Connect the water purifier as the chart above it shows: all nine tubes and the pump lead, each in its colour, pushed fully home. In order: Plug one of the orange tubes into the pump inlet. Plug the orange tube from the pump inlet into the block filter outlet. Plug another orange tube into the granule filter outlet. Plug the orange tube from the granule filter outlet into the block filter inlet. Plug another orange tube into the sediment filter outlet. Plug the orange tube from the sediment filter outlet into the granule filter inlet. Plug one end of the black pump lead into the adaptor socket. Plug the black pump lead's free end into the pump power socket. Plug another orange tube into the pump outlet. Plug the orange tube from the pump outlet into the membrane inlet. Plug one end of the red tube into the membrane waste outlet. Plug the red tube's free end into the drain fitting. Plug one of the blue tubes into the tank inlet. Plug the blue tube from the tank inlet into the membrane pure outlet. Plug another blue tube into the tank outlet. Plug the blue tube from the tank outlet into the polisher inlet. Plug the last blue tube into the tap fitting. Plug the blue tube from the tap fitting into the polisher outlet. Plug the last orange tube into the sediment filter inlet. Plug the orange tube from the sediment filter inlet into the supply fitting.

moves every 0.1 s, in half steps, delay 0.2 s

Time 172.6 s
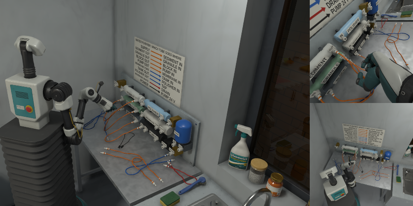C527 R439731691529560575578530445006t518532607i518562608m506544574r490540566l479539560e382757625

hold
hold
hold
hold
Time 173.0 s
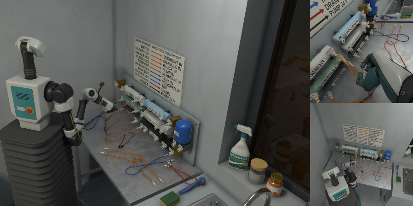C527 R438731691529560574578530445006t518532607i518562608m506544574r490540566l479539560e382757625

hold
hold
hold
hold
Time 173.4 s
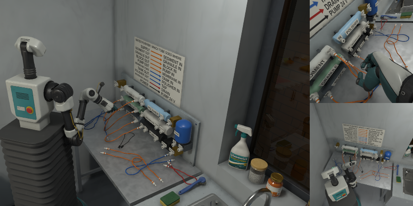C527 R439731690529560574578530445006t518532607i518562608m506544574r490540566l479539560e383757624

hold
R494502489494496499500
R490512479488490499500
R483530482475476501500
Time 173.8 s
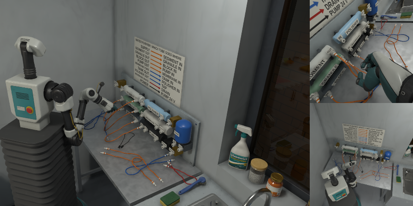C527 R439731690529561574579529446006t518532607i518562608m506544574r490540566l479539560e383757623

R479544491461462500500
R485542495456454495500
R493534496457450491500
R499524496459450491500
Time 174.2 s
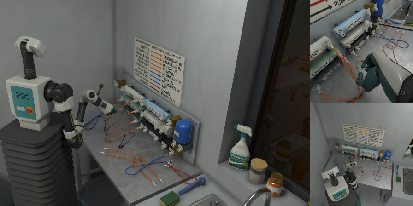C527 R435739687515575564589518458006t518532607i518562608m506544574r490540566l479539560e385756615

R501520496461450490500
R500516498461448490500
R498514500463448490500
R496512501463446492500
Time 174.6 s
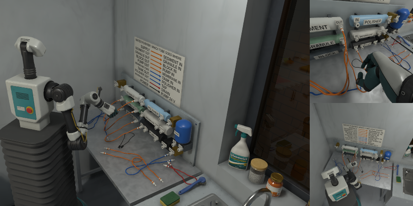C527 R435745685501591542600503491006t518532607i518562608m506544574r490540566l479539560e397754608

R493510503465446492500
R493508503467446493500
R491508502469444493500
R490508500469444493500
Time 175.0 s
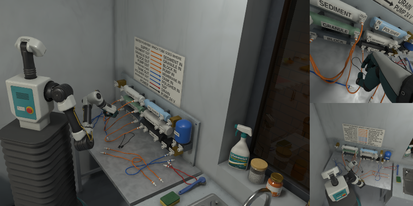C527 R435749683496599512594500535006t518532607i518562608m506544574r490540566l479539560e408749605

R488508499468444495500
R488506499470444496500
R488506497470442496500
R487506495470442498500
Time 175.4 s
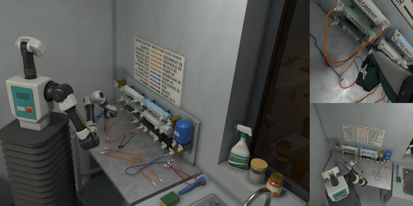C527 R433751682499599490575507566006t518532607i518562608m506544574r490540566l479539560e416745604

R489508494470442498500
R496512491469442499500
R501518488469444501500
R505520485469444503500
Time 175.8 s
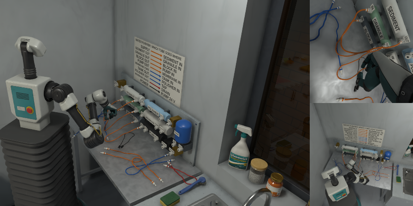C527 R433753679513594468536526590006t518532607i518562608m506544574r490540566l479539560e423740604

R505520485469444503500
R508516483468444505500
R508514483470444508500
R512512482471444510500
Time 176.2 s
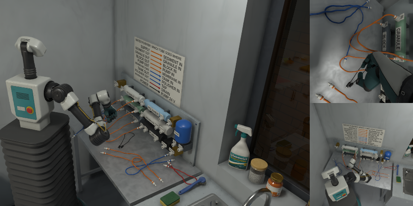C527 R435758674527585454497548587006t518532607i518562608m506544574r490540566l479539560e430735603

R512510482472444514500
R514508483474444517500
R514506483475444519500
R514504483479444522500
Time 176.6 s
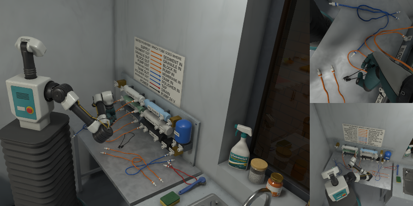C527 R439760670538578451463562570006t518532607i518562608m506544574r490540566l479539560e436728603

R516502483480444526500
R518502483483446531500
R517502487486448534500
R517502487492450537500
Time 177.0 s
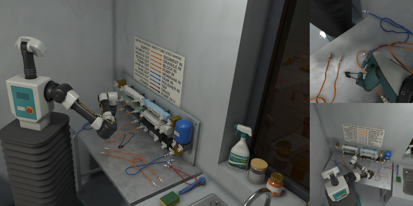C527 R443761666544578456429560536006t518532607i518562608m506544574r490540566l479539560e442720604

R519506490497454542500
R524512493503460550500
R527522498509470553500
R534542501513496546500
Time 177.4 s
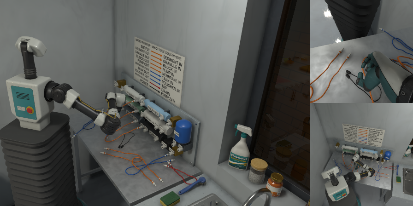C527 R447763664534588467407537503006t518532607i518562608m506544574r490540566l479539560e447713604

R540558507512518537500
R533552509509528524500
R522538511503526513500
R513524507501518506500
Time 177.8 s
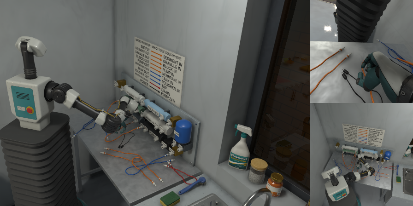C527 R454775665501597476400503508006t518532607i518562608m506544574r490540566l479539560e446717608

R507512506500512502500
R502502502
hold
hold
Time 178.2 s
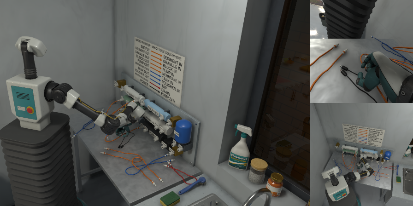C527 R456779667495597476402500518006t518532607i518562608m506544574r490540566l479539560e444719610

hold
hold
R498496500
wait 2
R506504489496508501500
R513512476491516502500
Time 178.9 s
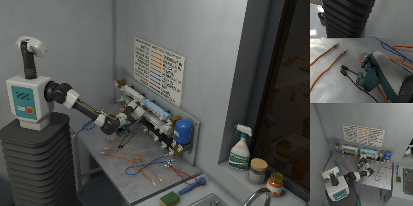C527 R456779666496597476402500518006t518532607i518562608m506544574r490540566l479539560e444719610

R515518470489522506500
R513522468487528505500
R508524471485528505500
R503526476485528505500
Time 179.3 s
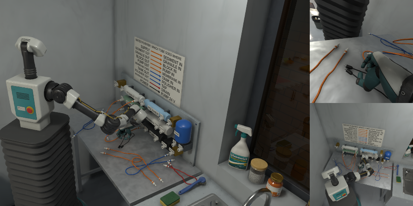C527 R459783660488595470406499533006t518532607i518562608m506544574r490540566l479539560e445718608

R500530484487522503500
R497530487491516502500
R495524493
R497516497
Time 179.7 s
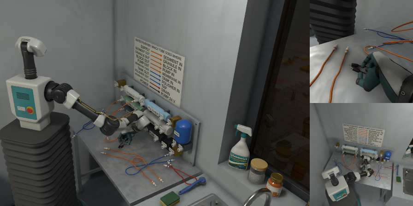C527 R460790656480591464413500549006t518532607i518562608m506544574r490540566l479539560e443721609

R498506500500500500500
hold
Ri500499500
hold
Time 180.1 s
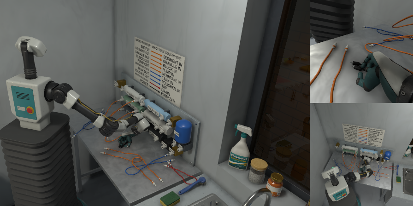C527 R460792656479591463413500550006t518532607i518562608m506544574r490540566l479539560e442723610

Rt500505499i501495500
hold
R496498499t500504500i501495500
Ri500495500
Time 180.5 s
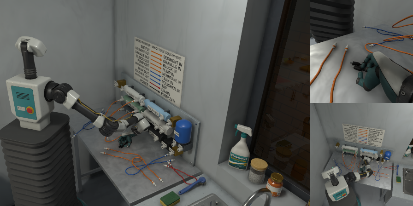C527 R460792656479591464413500550001t518536606i519558608m506544574r490540566l479539560e442723610

R498498500t500499499i500498499
Rt500505496i501494496m500500497r500501498l500500498
Rt501510494i502490494r500500497l501500497
Rt501511494i502489494m500500497r500500497
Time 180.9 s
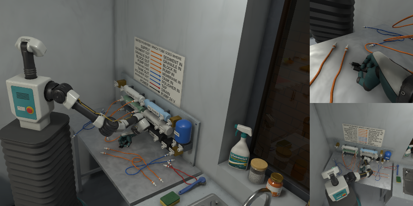C527 R460792656479591463413500550000t518535606i519556607m506544573r490540565l478539559e442723610

Rm500500497r500500497l501501497
R498490500m500500497r500500497
R498484500m500500497r500500497l500500498
R498476500t501511494m500500497r500500497l500500498
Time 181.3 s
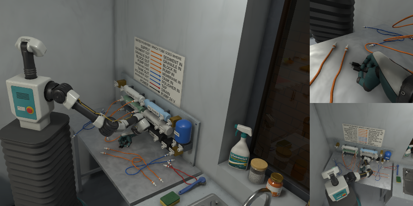C527 R460792656479591463413500550000t518535606i519556608m507544569r490540561l479540555e442722609

R498470500
R498468502m500500497r500501497l500501498
R498470500
R498474500
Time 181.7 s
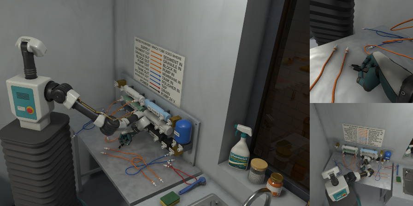C527 R460787656479591463413500550000t518535606i519556608m507544566r490540558l479540553e444718607

R498482500m500501498r500501499l500501499
R496490499
hold
Rr499502499
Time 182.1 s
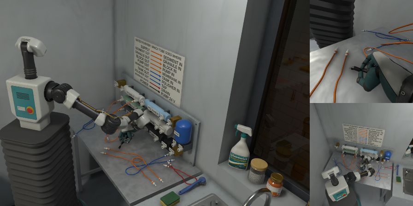C527 R460784656479591463413500550000t518535606i519556608m507545563r490541557l478542551e446715605

hold
R498494502498500498500
R498484502490502492500
R500472502481504484500
R501466504471512473500
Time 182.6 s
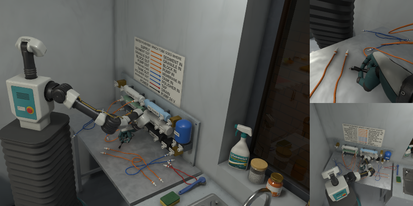C527 R460782656482589459414506550000t518535606i519556608m507545563r490543556l478542551e446715605

R503466505465522466500
R507472508463530461500
R507478508467536462500
R507482508472540461500
